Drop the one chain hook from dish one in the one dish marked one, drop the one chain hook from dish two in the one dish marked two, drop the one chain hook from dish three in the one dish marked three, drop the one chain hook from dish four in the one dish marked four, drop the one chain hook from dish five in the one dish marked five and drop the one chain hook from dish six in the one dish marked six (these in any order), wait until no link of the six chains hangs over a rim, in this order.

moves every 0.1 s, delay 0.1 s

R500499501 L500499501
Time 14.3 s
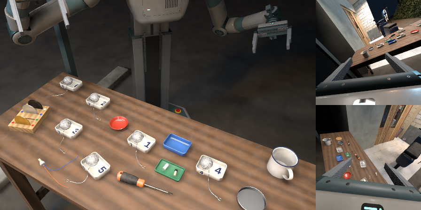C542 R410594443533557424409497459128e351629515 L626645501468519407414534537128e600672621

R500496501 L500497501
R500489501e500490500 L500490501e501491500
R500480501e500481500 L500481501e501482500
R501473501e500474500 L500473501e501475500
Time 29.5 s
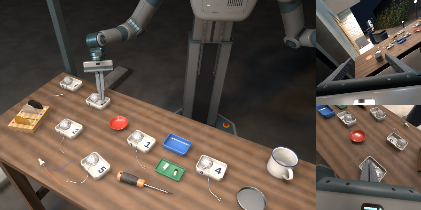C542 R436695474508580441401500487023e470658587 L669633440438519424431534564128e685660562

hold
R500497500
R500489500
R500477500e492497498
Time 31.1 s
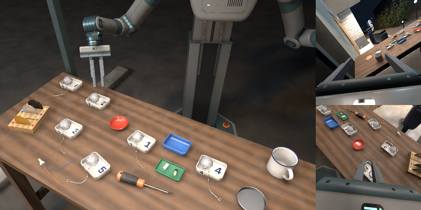C542 R434676474506580441400500491023e462655586 L669633440438519424431534564128e685660562

R458507512499520501500
R453508514498523501500
R451508515498524501500
R450508516499524501500
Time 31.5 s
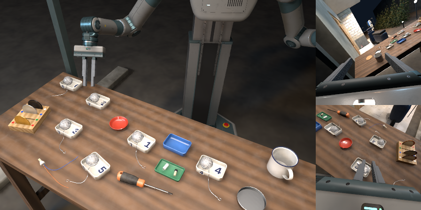C542 R419679479491579440401500515023e467657586 L669633440438519424431534564128e685660562

R450508516499524501500e513512490
R450508516499525502500
R450508515499525502500
R451508516499525502500
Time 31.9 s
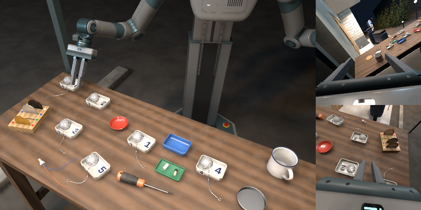C542 R402682484474578444409500542023e470661583 L669633440438519424431534564128e685660562

R450509516499524501500
R451510516499524501500
R451512516499524501500
R454518515499520501500
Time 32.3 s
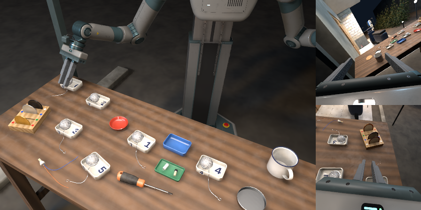C542 R386685490459577452425500566023e471664576 L669633440438519424431534564128e685660562

R458525514499515501500
R467526511500509501500
R477524508
R487515504e502502494
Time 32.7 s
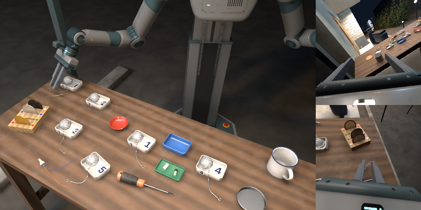C542 R374694494452577458434501575023e470665572 L669633440438519424431534564128e685660562

Re502502496
R498502501500500501500
R500500501
hold
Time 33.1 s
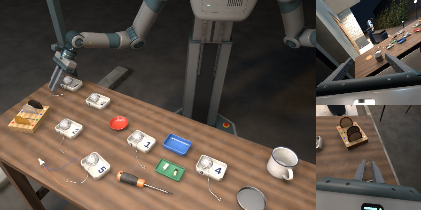C542 R372696494452577458434500575023e471666571 L669633440438519424431534564128e685660562

hold
R501504497500500500488
R502508494
R504512491
R504512491
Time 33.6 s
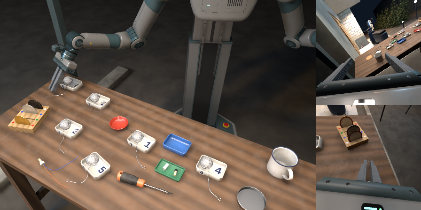C542 R372697493452577458434500575011e472667570 L669633440438519424431534564128e685660562

R503511493
R501510497
hold
hold
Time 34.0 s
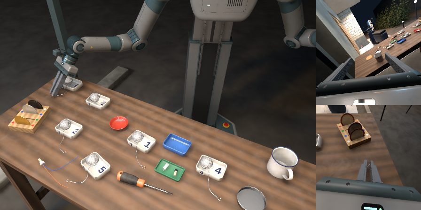C542 R373701491452577458434500575011e473668568 L669633440438519424431534564128e685660562

hold
hold
R500500500500500500497
hold
hold
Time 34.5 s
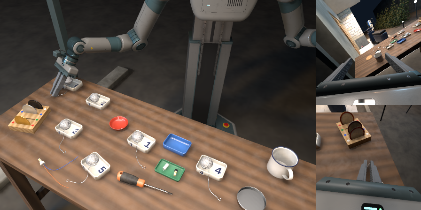C542 R373702491452577458434500575007e473668568 L669633440438519424431534564128e685660562

R500499501500500500497
hold
hold
hold
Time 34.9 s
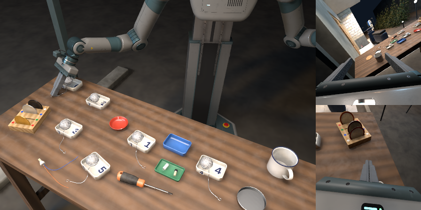C542 R373702491452577458434500575001e473668568 L669633440438519424431534564128e685660562

hold
R501492501
R502483502
R504468504500498500500
R506456507500496500500
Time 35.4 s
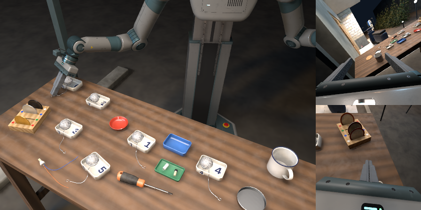C542 R374699491452577458434500575001e472667569 L669633440438519424431534564128e685660562

R510447510500493499500
R515446515501491499500e483482524
R524454522501489499500e493484531
R535466529501488499500
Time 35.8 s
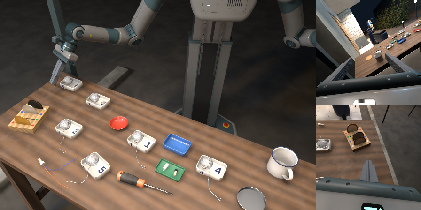C542 R377682495455577455429500570001e467661578 L669633440438519424431534564128e685660562

R543478533501487499500
R545487534501488499500
R539493529501490498500
R528496521501493499500
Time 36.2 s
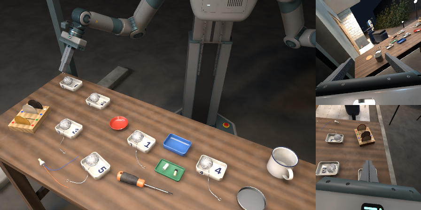C542 R391674506462578450420499559001e474658592 L669633440438519424431534564128e685660562

R516498512500496499500
hold
R502500502500499499500
hold
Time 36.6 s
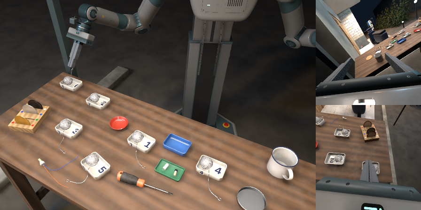C542 R397673510465578448417500556001e477656595 L669633440438519424431534564128e685660562

R500500500
hold
hold
hold
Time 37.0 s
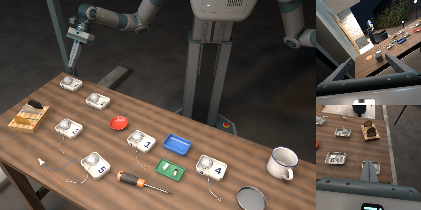C542 R397674510466579448417500555001e477656596 L669633440438519424431534564128e685660562

R500500499
hold
hold
R500500500
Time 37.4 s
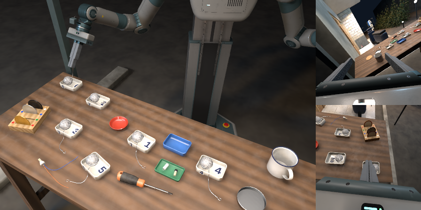C542 R397674510466579448417500555001e477656595 L669633440438519424431534564128e685660562

hold
hold
hold
hold
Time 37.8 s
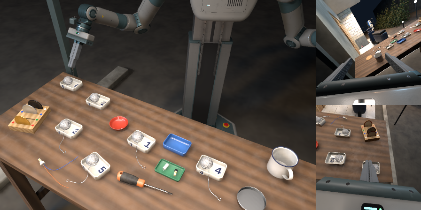C542 R397674510466579448417500555001e477656595 L669633440438519424431534564128e685660562

hold
R500501500
R500507500
R500515500
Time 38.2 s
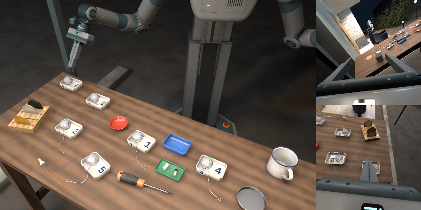C542 R396674510466579448417500555001e477656595 L669633440438519424431534564128e685660562

R500527500
R500535500e520512493
R500538501e521512493
R501535500
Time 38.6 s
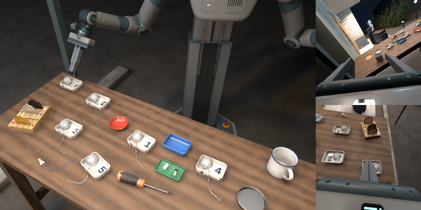C542 R396683510466579448417500555001e482660593 L669633440438519424431534564128e685660562

R501529500
R500522501
R500513501
R500507501
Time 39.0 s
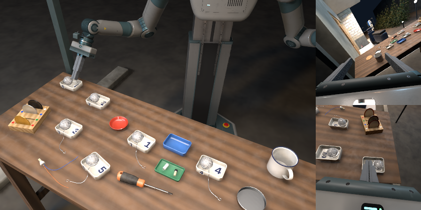C542 R397693510466579448417500555001e486661592 L669633440438519424431534564128e685660562

hold
hold
hold
hold
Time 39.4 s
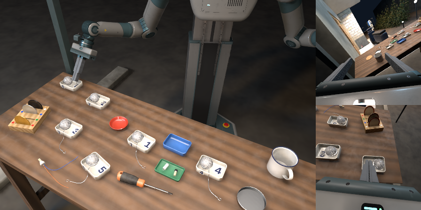C542 R397694510466579448417500555001e486662592 L669633440438519424431534564128e685660562

hold
R500499500500500501523
hold
hold
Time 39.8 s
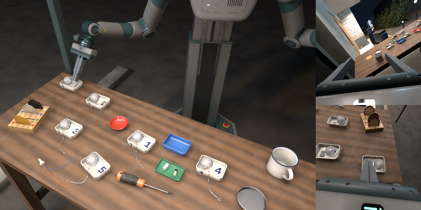C542 R397694510466579448417500555018e487662592 L669633440438519424431534564128e685660562

hold
hold
R500493500
R500484500
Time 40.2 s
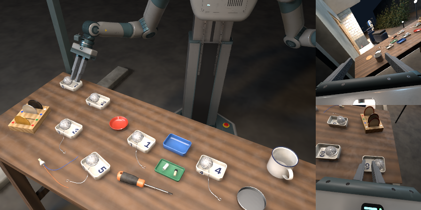C542 R397694510465578448417500555024e486662592 L669633440438519424431534564128e685660562

R500468500
R500455500
R500454500
R500461499
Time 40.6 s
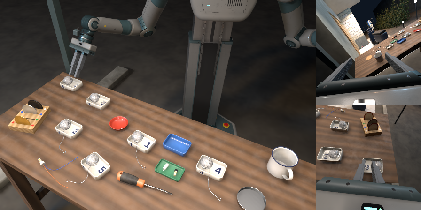C542 R397683510465578449417499555024e481658595 L669633440438519424431534564128e685660562

R500476499500500499500
R500488500
hold
hold
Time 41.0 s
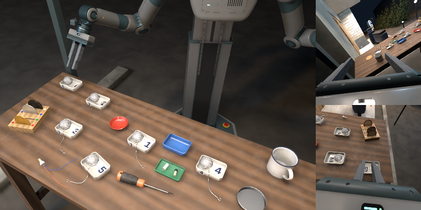C542 R397675510466579449417500555024e477657595 L669633440438519424431534564128e685660562

hold
hold
hold
hold
